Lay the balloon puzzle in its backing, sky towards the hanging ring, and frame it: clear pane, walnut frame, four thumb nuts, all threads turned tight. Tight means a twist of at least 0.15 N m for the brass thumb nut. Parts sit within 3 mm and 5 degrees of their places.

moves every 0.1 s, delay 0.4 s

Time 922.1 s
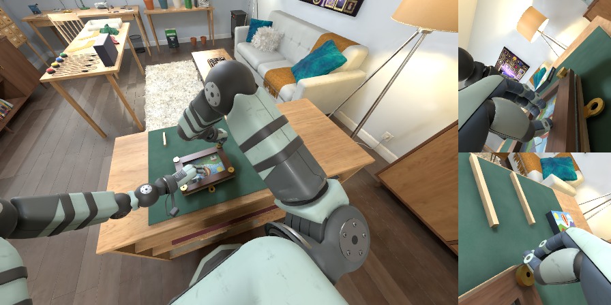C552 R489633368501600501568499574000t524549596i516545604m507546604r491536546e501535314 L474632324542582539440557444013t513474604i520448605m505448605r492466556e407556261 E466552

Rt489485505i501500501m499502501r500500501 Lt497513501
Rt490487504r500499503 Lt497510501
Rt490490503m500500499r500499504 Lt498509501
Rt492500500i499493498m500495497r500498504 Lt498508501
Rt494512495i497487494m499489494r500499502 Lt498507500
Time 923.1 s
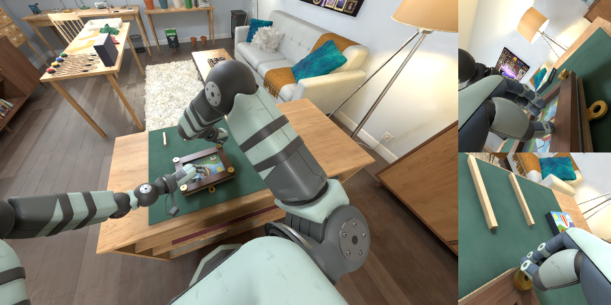C552 R490633369500600502568498573000t522540598i516544606m505544603r491535550e501535314 L474631324543582539441558444018t512478606i520448605m505448605r492466556e408555261 E466552

Rt491488505i500508500m499508501r500498505
Rt490478507i500517502m499514503r500499507 Lt499502501
Rt490478506i500514501m500515502 L500502499t499502501
Rt491480505m499511502r500500503 Lt499501501
Rt489479504m499504500
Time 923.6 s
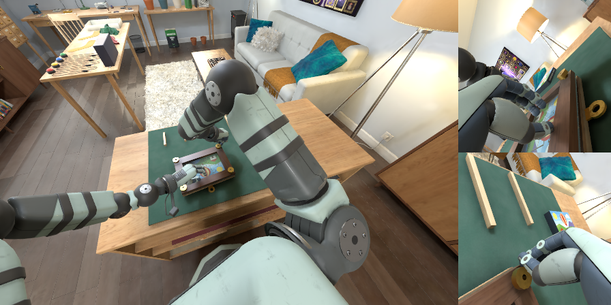C552 R490633369501600502568498573000t528543598i521541604m507542603r491535548e501535315 L474632324542582539440557444017t512477605i520448605m505448605r492466556e407556261 E466552

Rt487477504
Rt485475504m500499500 Lt500502500
Rt485484500
Rt488492499
Rt495501499
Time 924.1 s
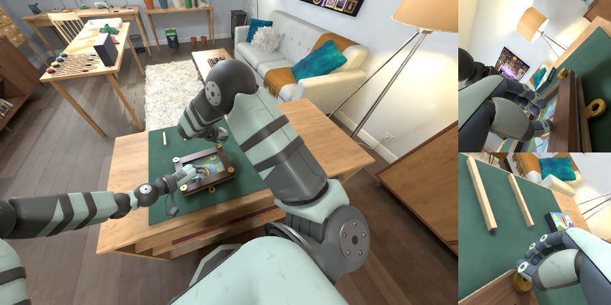C552 R490632369500600502568498573011t523534601i520557605m505559605r491534555e501534314 L474632324542582538440557444015t512475605i520448605m505448605r492466556e408556261 E466552

R500499499t505509500
R500495499t508511500
R501491500t508511500 Lt501502500
R502490500t506511500
R502491500t504505499i500505500m500505500
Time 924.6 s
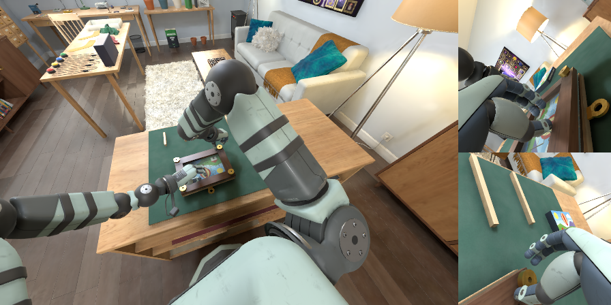C552 R489633368501600501568499574035t504509604i520557605m505558605r492534555e501534315 L474632324542582539440557444014t512474605i520448605m505448605r492466556e408556261 E466552

R500494499t501496500i500508500m500508500
R500497499t499492500m500507500
hold
R501499499 Lt501501501
Rt499498500
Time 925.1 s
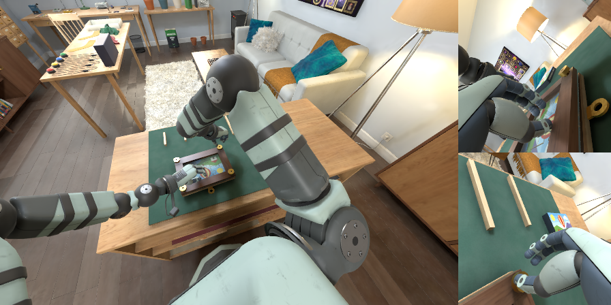C552 R489629368500600501568499574023t514522604i520558605m505558605r492534555e502532313 L474632324542582539440557444014t512474604i520448605m505448605r492466556e408556261 E466552

hold
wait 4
R501489499 L500490499
R500478497501497500500t500498500i500502500m500501500 L500479499
R496478488503484504500t500495500i500505500m500505500 L500473498t500500499
R492485479504469507500t500492500i500508500m500508500 L498472496499499501500t500501500i500499501m500499500
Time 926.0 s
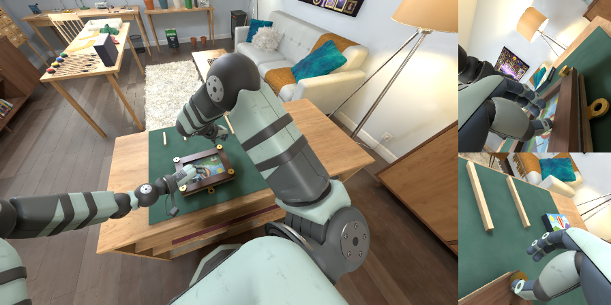C552 R489629368500600501567499574039t513514604i520565605m505565605r492534555e503532313 L474632324542582539440557444013t513473605i520448605m505448605r492466556e408556261 E466552

R489493474504461510500t500491500i500509500m500509500 L491475491493492506500t500504500i500495500m500495500
R487499473502459511500 L485481487486484512500t500508500i500492500m500492500
R487501472500458512500 L482489485480478515500t500510500i500490500m500489500
R487502473499458512500 L481496485476475516500t500510500i500490500m500490500
R487503474497458512500 L480503486475475514500
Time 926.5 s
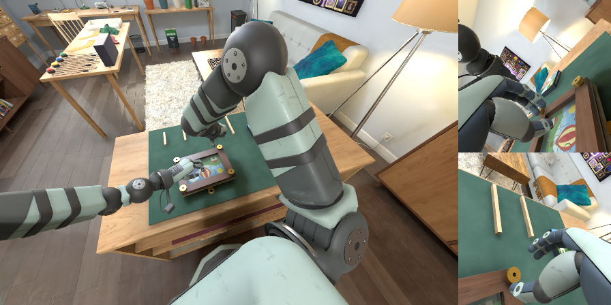C552 R487620362493600505541499591050t513508605i520571605m505571605r492534555e510521309 L473621323540584538441555441015t513475605i520447606m505447605r492466556e408547258 E466552

R486503476496458511500 L481509488477477510500
R484505476494457511500 L488515493485485506500
R484509477493459510500 L495518497
R488515483495470507500 L498513498499499500500
R493521490497483503500
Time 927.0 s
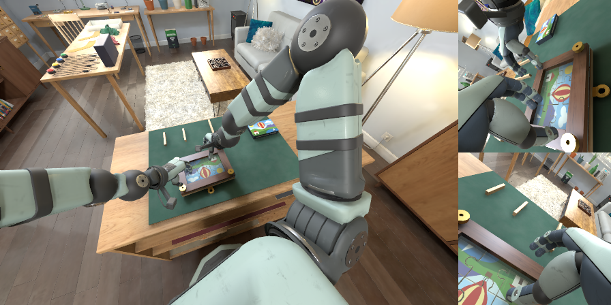C552 R478621347473596489464501593059t513503605i520576605m505575605r492534555e535517315 L460619315505599509464510407040t513487605i520434605m505434605r492466556e426519250 E466552

R497522494498492501500 L500500497
R500520496
R501517498
R500514499
R500512499
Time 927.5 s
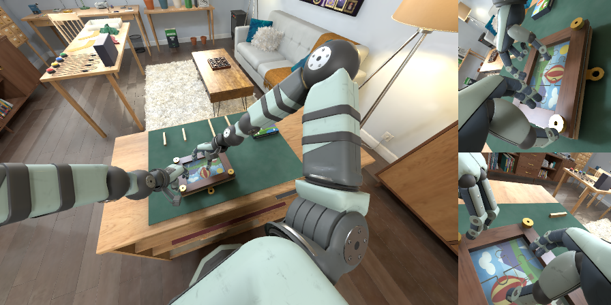C552 R472629338474590466421500561059t513503605i520576605m505575605r492534555e549531327 L458625313502600500472501404041t513487605i520434605m505434605r492466556e432519253 E466552

R500510499 L499500499
R501509498
Rm499503502
hold
Rm498504502
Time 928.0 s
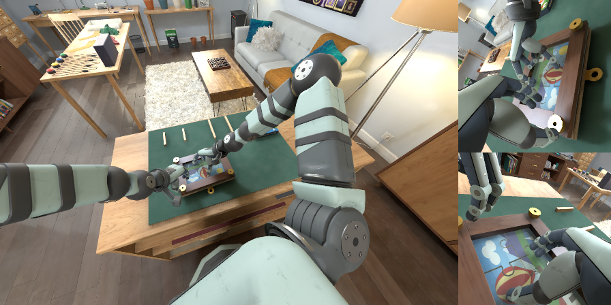C552 R472636338473590466421499561059t513503605i520576605m506574604r492534555e546538331 L458625313502600500472501404041t513487605i520434605m505434605r492466556e432519253 E466552

Rm498505503
Rm497505503
Rm497506503 L499499500
hold
Rm497507503
L498500500
Rm497508503
Rm497509503
L498502499
Rm497510502 L495506497
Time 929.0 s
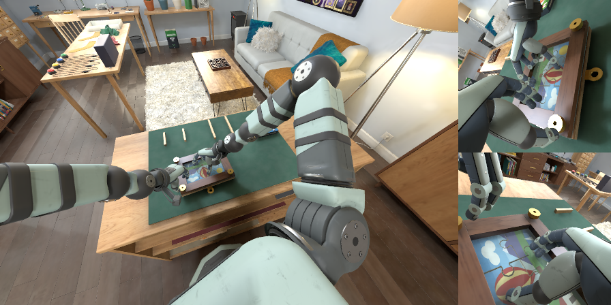C552 R471636338471590467421497561059t513503604i520576605m506573604r492534555e546539332 L458625313502600500472501404041t513487605i520434605m505434605r492466556e431519254 E466552

L495510497
Rm497511502 L497513498
L498514500
Rm497512502 L499515500
L499512500
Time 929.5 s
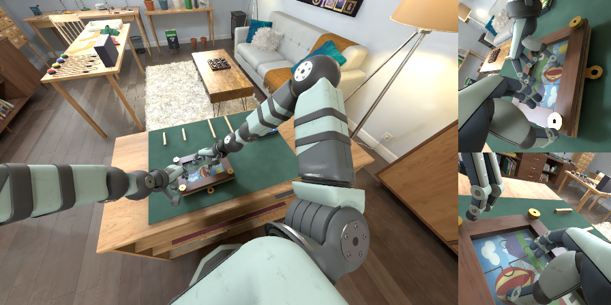C552 R471636339471590467421497561059t513503604i520576605m506573605r492534555e546539333 L457627313501600500472501404041t513487605i520434605m505434605r492466556e430520254 E466552

Rm496513502
hold
Lt500497500i500502500m500502500
Rm497514501 Lt500493500i500505500m500505500
Li500505500m500505500
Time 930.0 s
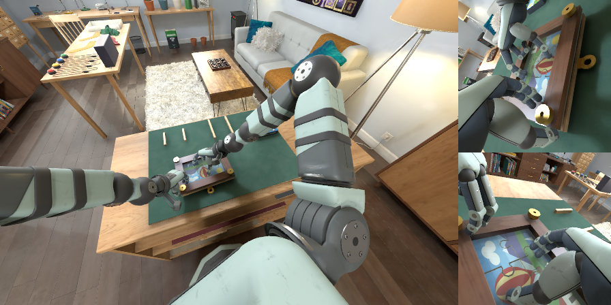C552 R471636339471590467421497561059t513503604i520576605m505573605r492534555e546539332 L456634313502600500472501404041t513487605i520434605m505434605r492466556e429525259 E466552

Rm497514501 Lt500494500i500505500m500505500
Rm497514501 Lt500495500i500505500m500505500
Lt500495500i500505500m500505500
Lt500495500i500505500m500506500
Rm497513501 Lt500495500i500505500m500506500
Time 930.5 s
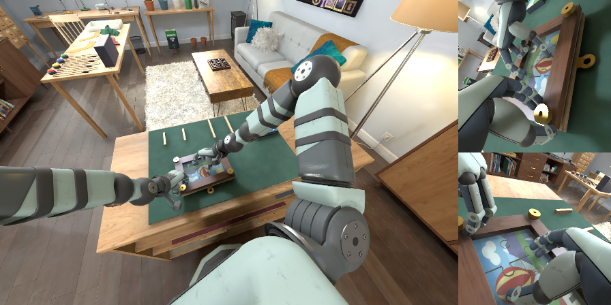C552 R471636338471590467421497561059t513503604i520576605m505575605r492534555e546539333 L456634313502600500472501404032t513482605i520438605m505438605r492466556e428525259 E466552

Rm497512501 Lt500500499i500501500m500503500
Lt501487496i499506498m500505497r500500499
Lt502474490i498512496m500511495r500500497
Rm497509501 Lt504466484i498517494m499515492
Rm497508502
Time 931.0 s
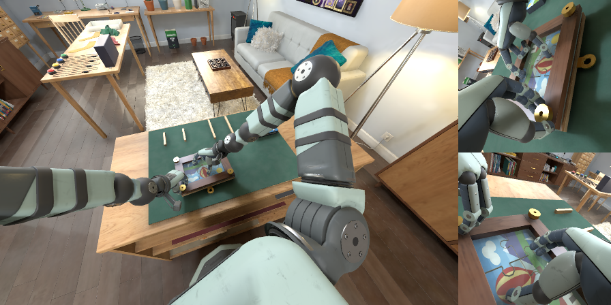C552 R471636338471590467421497561061t513503604i520576605m505578605r492534555e546539333 L456634313502600500472501404022t513478605i520443606m505445606r492466556e429525259 E466552

Rm497507502 Lt504468485i497517494r500500498
Rm497506502 L501499500500500500500m501512494r500500498
Li497518494m501512495r500500498
Rm497505502
L501500500500502500500r500500498
Rm497504502 L501500500500511500500
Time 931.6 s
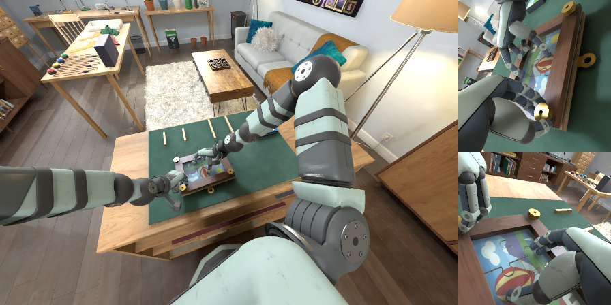C552 R471636339471590467421497561062t513503604i520576605m505579605r492534555e546539333 L456634313502600500472501404016t512474604i520444605m504448604r492466552e429525259 E466552

L502500499500522500500
Rm497503501 L502500499500527500500t505468485i496518493r500499498
L502500498500526500500
Rm497503501 L502500498500518499500
hold
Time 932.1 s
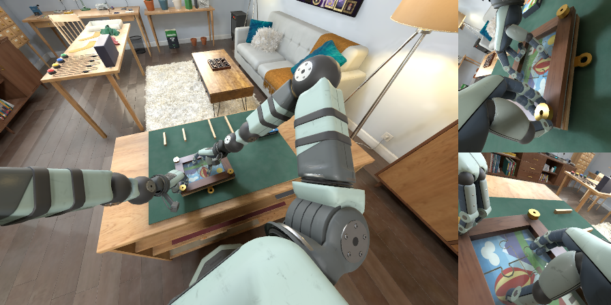C552 R471636339471590467421497561061t513503604i520576605m505578606r492534555e546539333 L456634313501600500462501408016t512475604i522444605m505447604r492466549e428525258 E466552

Rm497503502 Lt501468485m500510495r500499499
hold
Rm497502502 L503500497500502500500
L502500497500510500500
Rm497501502 L502500497499518500500
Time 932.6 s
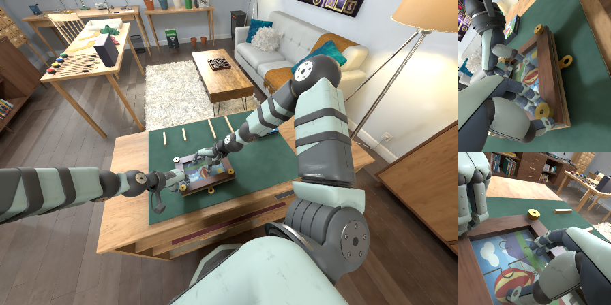C552 R471636338471590467421497561061t513503604i520576605m505578605r492534555e547539332 L456634313501600501437501423016t516475604i520444606m504448604r492465548e423528258 E466552

L502500497499522500500
Rm497500502 L503500497500521500500t499469485i497520492
L502500496500514500500
L502500496
Rm497500502 Lt497470485
hold
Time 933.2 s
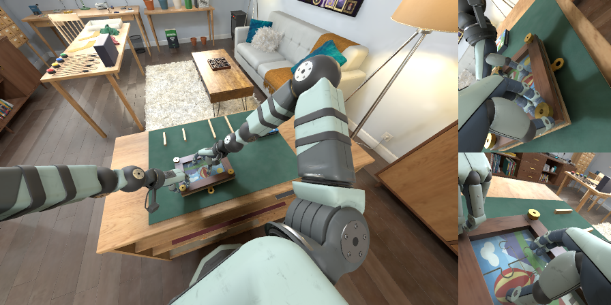C552 R471636338471590467421497561061t513503604i520576605m505577605r492534555e547539332 L456634313501600501422501437016t517474604i521443606m504448604r492464547e422530258 E466552

L502500496499503499500
L502500496499510500500
Rm497499502 L502500496499517500500
L502500496500513500500
L502500496500506500500t497471485
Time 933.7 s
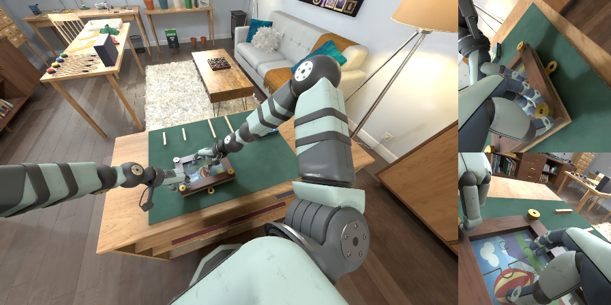C552 R471636338471590467421497561061t513503604i520576605m505577605r492534555e547539332 L456634313501600501416501446016t516474604i522443605m504448604r492464547e422531259 E466552

Rm497499502
hold
L502500496499503499500t496471486
Rm497498501 L502500496499512499500
L502500496499520500500
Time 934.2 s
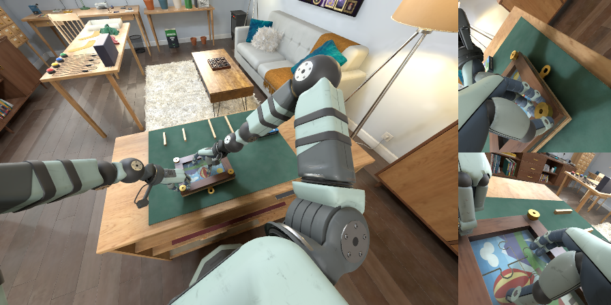C552 R471636338471590467421497561060t513503604i520576605m505577605r492534555e547539332 L456634313501600501408501460015t516473604i522443605m503448604r492464547e422533260 E466552

L501500496499515500500
L501500496500506500500
Rm497497502
L500500497
L500500497499502500500t495470485m501513494
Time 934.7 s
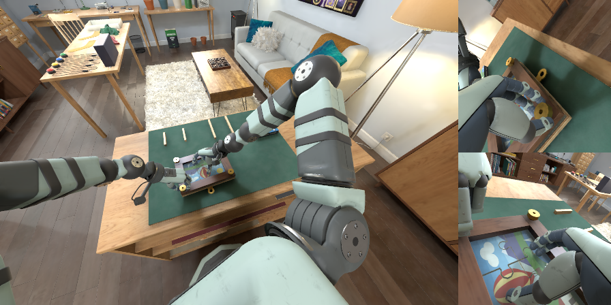C552 R471636338471590467421497561060t513503604i520576605m505577605r492534555e547539332 L457634313501600500403501474016t515474604i521444605m503447604r492464547e423535262 E466552

L500500497499507500500
Rm497496502 L500500497500511500500
L500500497500509500500
hold
hold
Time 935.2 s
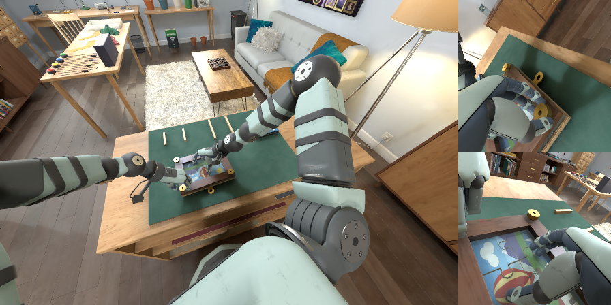C552 R471636338471590467421497561061t513503604i520576605m505577605r492534555e546539332 L457634312501600501402501479016t515474604i521444605m503446605r492464547e423535262 E466552

L500500497499506500500
Rm497496501 L500500497499510500500
L500500497500508500500
hold
Rm497496501 Lt494470486
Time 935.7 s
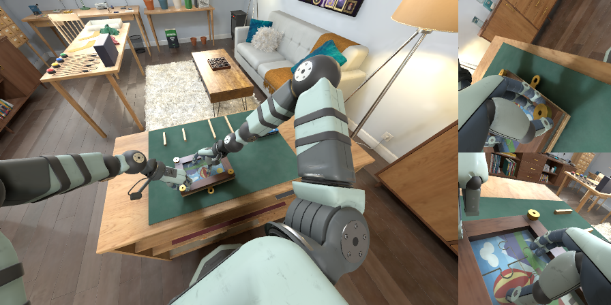C552 R471636338471590467421497561060t513503604i520576605m505577605r492534555e546539332 L457634312501600501401501489016t514474604i521444605m503446605r492464547e424536264 E466552

hold
Rm497495501 Lt498478491i497515495m501511496
Lt498492498i499505499m501504499
Lt501500500i500499500m500499500
hold
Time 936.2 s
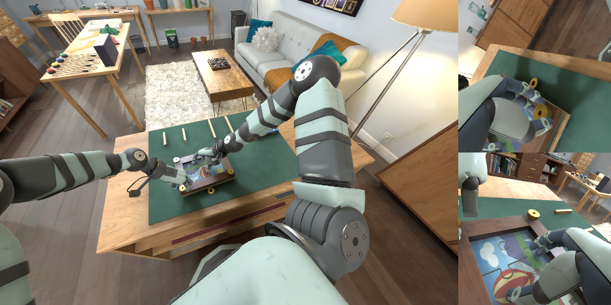C552 R471636338471590467421497561060t513503604i520576605m505576605r492534555e546539332 L457634312502600501400502497016t514474604i521444605m503446605r492464547e424537264 E466552

Lt499500500i500499500m500499500
Li500499500
Lt499502499i500497500m500498499
Rm498494501 Lt499508499i500493500m500493499r500501502
Lt498512499i500491500m501489499r500502505
Lt498509500i499494500m502490500r500502506
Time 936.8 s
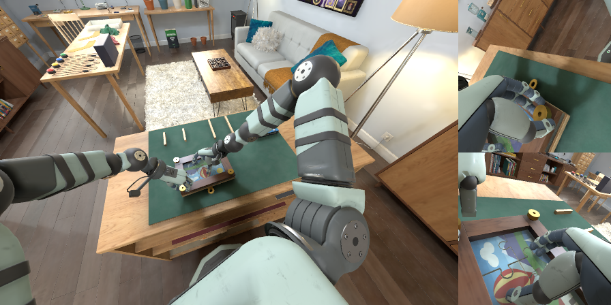C552 R471636338471590467421497561060t513503604i520576605m505577605r492534555e546539332 L457634312502600501400502498021t515477605i521443605m503444605r492464547e424537265 E466552

Lt499504500m502497500r500501505
Li499500500m501501501r500500504
hold
Li500501500
Rm497493502
hold
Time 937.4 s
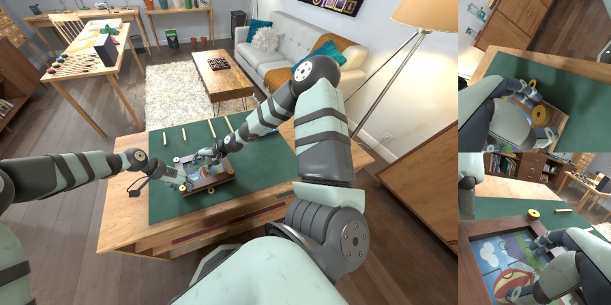C552 R471636339471590467421497561060t513503604i520576605m505576605r492534555e546539332 L457634312501600500400501498041t513487604i520434605m505433605r492466553e424537265 E466552

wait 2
L500489499
Rm498493501 L500478499
L499472501
L497472505500498500500t500501501i500498500m500499500
L494475513500487499500
L492480520500475499500i500499500
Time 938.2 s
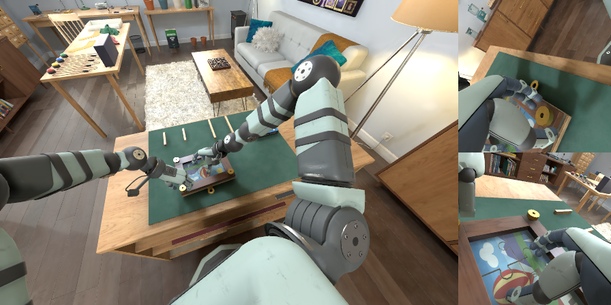C552 R471636339471590467421496561060t513503604i520576605m505576606r492534555e546539332 L457631312501600501400501498040t513487604i520435605m505435605r492466555e425536264 E466552

Rm497493500 L491488523501465499500
L491495523502459499500
L491498523502457499500e498493492
L491499523501457499500e503494496
L491499523500457500500e511494502
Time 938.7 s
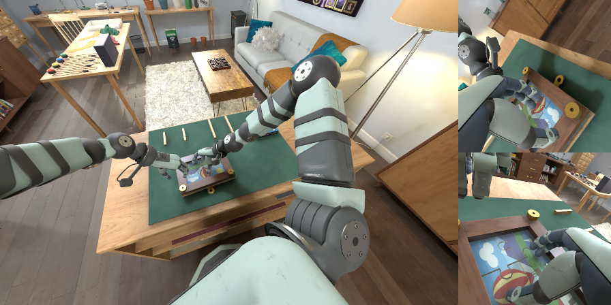C552 R471636339471590467421497561060t513503604i520576605m505576606r492534555e546539332 L454618319502600501404502473042t513488605i520433605m505434605r492466555e423529258 E466552

L492500524499456500500
L492500524499456500500
Rm498493501 L491500524499456499500
L491503524498457499500
L493509521498461499500
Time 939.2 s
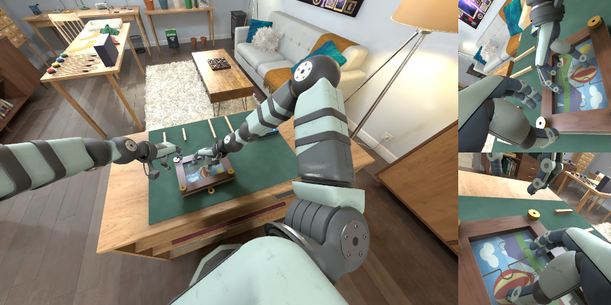C552 R471636339471590467421497561060t513503604i520576605m505576605r492534555e547539332 L449618332501600503454503411042t513488605i520434605m505434605r492466555e424525255 E466552

L496515514499474499500
L498519505500490499500e502518513
L498514500e495512507
Le497506503
hold
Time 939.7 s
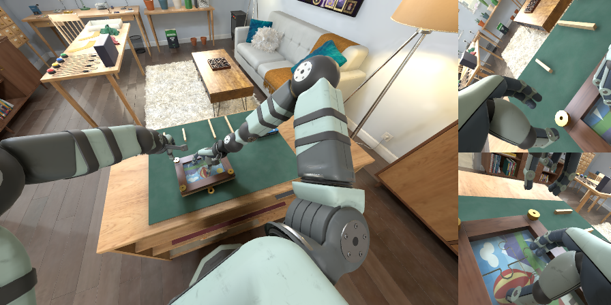C552 R471636338471590467421497561060t513503604i520576605m505576605r492534555e546539332 L445620344501600500527500404042t513488605i520434605m505434605r492466555e439528264 E466552

hold
hold
L499500499500499500500
L499503499
Rm498492502 L498509500
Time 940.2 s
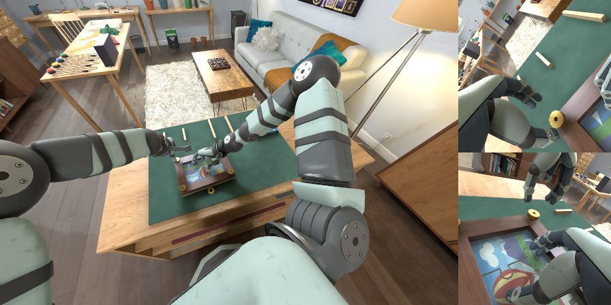C552 R471636338471590467421497561060t513503604i520576605m505576605r492534555e546539332 L444625345502600500531500405042t513488605i520434605m505434605r492466555e439532267 E466552

L498513501
L498515500
L499516499e491514506
L500516499e489516506
Rm497492500 L499512499
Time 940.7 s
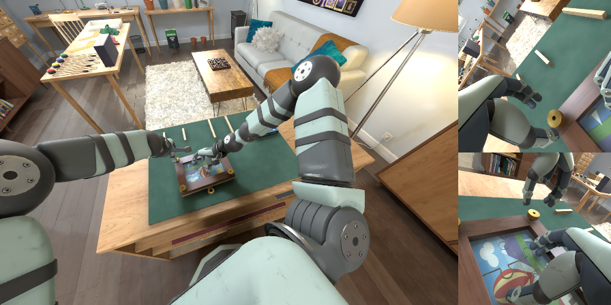C552 R471636339471590467421497561060t513503604i520576605m505576605r492534555e546539332 L444627345501600500532499405042t513488605i520434605m505434605r492466555e439533268 E466552

hold
L500501499
Lt499498500i500502500m500502500
Lt500495500i500505500m500505500
Lm500505500
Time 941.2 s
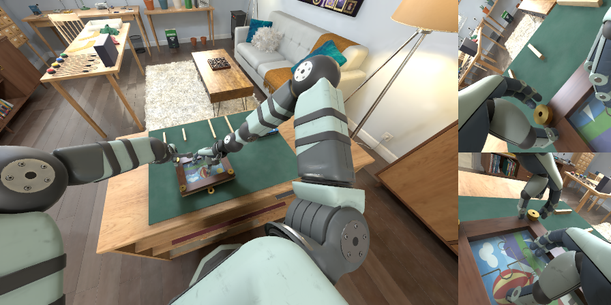C552 R471636339471590467421497561060t513503604i520576605m506575606r492534555e546539332 L444635345502600500532500405042t513488605i520434605m505434605r492466555e436540270 E466552

Lt500494500i500505500m500505500
Li500505500m500505500
Lt500494500i500505500m500505500
Lt500494499i500505500m500505500
R504509496 Lt500493499i500505500m500505500
Lt500493499i500505500m500505500
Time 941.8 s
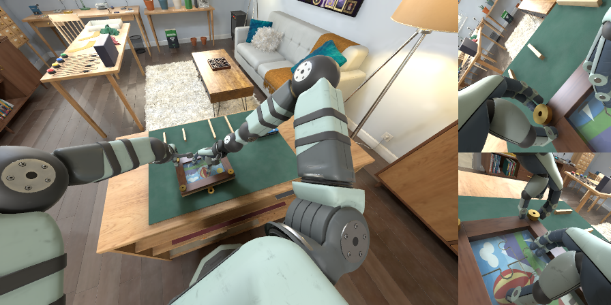C552 R471636339471590467421497561060t513503604i520576605m505576605r492534555e546539332 L444635345502600500532499405034t513485605i520439605m505440605r492466555e436540271 E466552

Lt500495500i499500500m500505500
Lt500499500i500501500m500501500
Lt501487497i499507498m500506497r500500499
Lt502475491i498513496m500512494r500500497
Lt503467486i497517494m499516492
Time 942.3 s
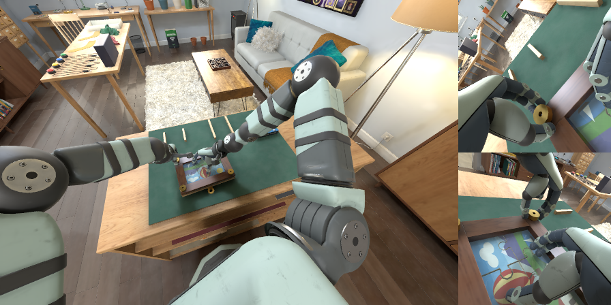C552 R471636339471590467421497561060t513503604i520576605m505576605r492534555e546539332 L444635346502600500532500405022t513480605i520445606m505446606r492466555e436540271 E466552

Lm499516491
L500500499t505468486i498517493m499518491r500500498
Lr500500498
Lr500500498
L499500499500500500500t507469486i497517493m501514493r500500498
L500500500500502500500t505475490i497514495m501510495r500500498
L501500500500512500500t504478492i498513496m501509496r500500498
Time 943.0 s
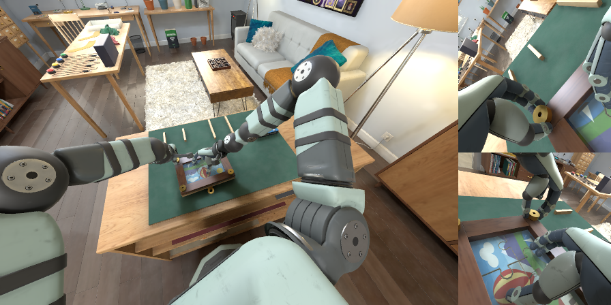C552 R471636338471590467421496561060t513503604i520576605m505576605r492534555e546539332 L444635346502600500532500405018t510477604i519447605m504447605r492466552e436540270 E466552

L502500500500522500500t504476491i498514495r500499498
L502500499501526500500t503472489i498516494m500511495
L502500499501526500500t502469487i497518493m500512494
L503500499500517500500t501468486i498520493r499499499
Lt500469486i498520492
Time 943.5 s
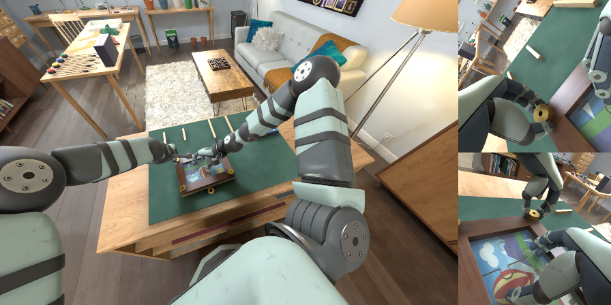C552 R471636339471590467421497561060t513503604i520576605m505576605r492534555e546539332 L444635345501600500525500403017t513477604i520446605m504450604r492466549e435539270 E466552

Rm498493502 Lt499469486
hold
L504500498500502499500
L504501498500506499500
Rm498494501 L504501499499509500500
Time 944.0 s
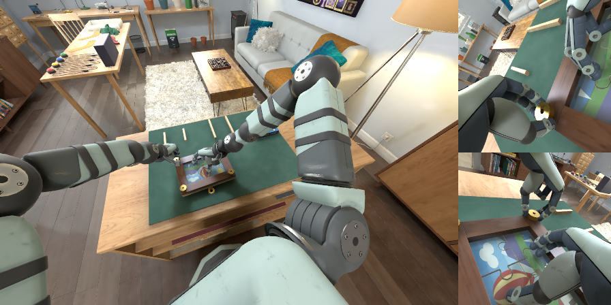C552 R471636339471590467421497561060t513503604i520576605m505575605r492534555e547539332 L443635346501600501492501400016t517476604i522445606m505452604r491464547e429539268 E466552

L504500498499507500500t499469485m499510495
hold
hold
L504501498500509500500
L504501498500517500500
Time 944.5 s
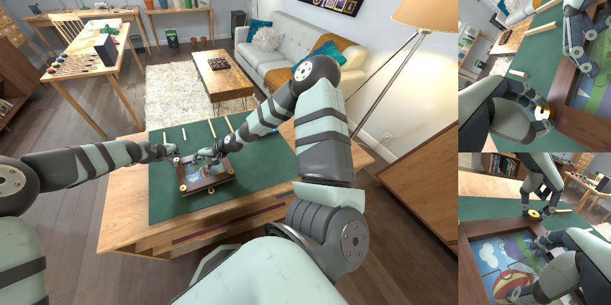C552 R471636338471590467421496561060t513503604i520576605m505575605r492534555e547539332 L443635346501600500486501401015t516477604i522446605m505452604r491464547e428540268 E466552

L504501498500513499500
Lt499470486m500510495
L504501498499502500500
Rm498495501
hold
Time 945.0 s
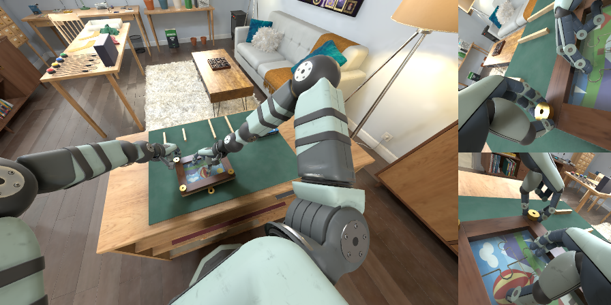C552 R471636338471590467421497561060t513503604i520576605m505575605r492534555e547539332 L443635346501600501473501404015t515476604i522445605m505451604r491464547e426541267 E466552

L503501498499503500500
L503501497499510500500
L504501497500516500500
L504501497500513499500i495521491
hold
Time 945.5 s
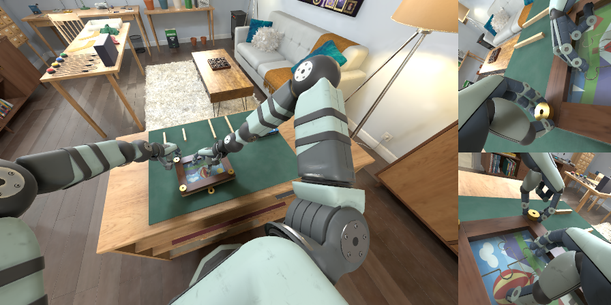C552 R471636338471590467421497561060t513503604i520576605m505576605r492534555e547539332 L444635346501600501469501405015t515476604i522445605m505451604r491464547e426541267 E466552

hold
Rm497495502 L503501497499509500500
L503501497499516500500
L503501497499512500500
hold
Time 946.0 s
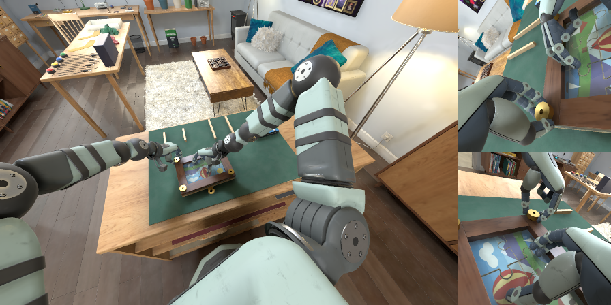C552 R471636338471590467421497561060t513503604i520576605m506575605r492534555e547539332 L444635346501600501454502411015t515476604i522445605m505451604r491464547e424543267 E466552

Lt497470486i494522491
hold
L503501496499502500500
Rm497495501 L503501496499504500500
L503501497499506500500
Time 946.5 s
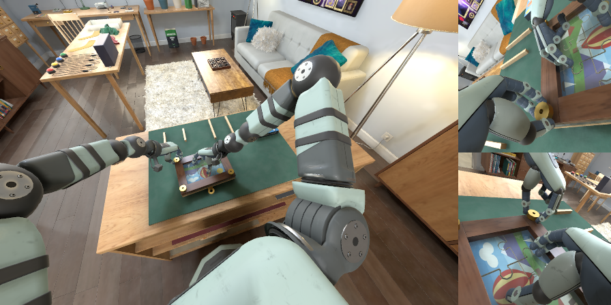C552 R471636338471590467421497561060t513503604i520576605m505575605r492534555e547539332 L444635346501600501442501418015t516476604i523445605m504451604r491464547e423546268 E466552

L503501496499505500500
Lm500509496
hold
hold
L502501497499502500500
